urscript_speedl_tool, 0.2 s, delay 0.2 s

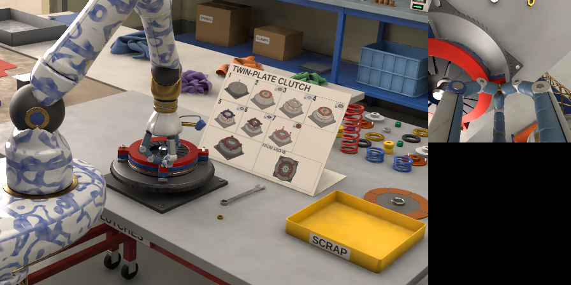R -90 715 1603, 0 100 -1, -54 -1 -84, 8, tips 0 -12 132, 10 6 132, -11 5 132. Base. Camera 822, 2 37 93, 100 -6 0

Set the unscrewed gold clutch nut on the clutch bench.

speedl(in_tool([0.000, 0.000, 0.000, 0.00, 0.00, 0.00]), a=5)
rq_move(255)
set_thumb([0.000, 0.000, 0.000])
set_index([0.000, 0.000, 0.000])
set_middle([0.000, 0.000, 0.000])
set_base([0.000, 0.000, 0.00])
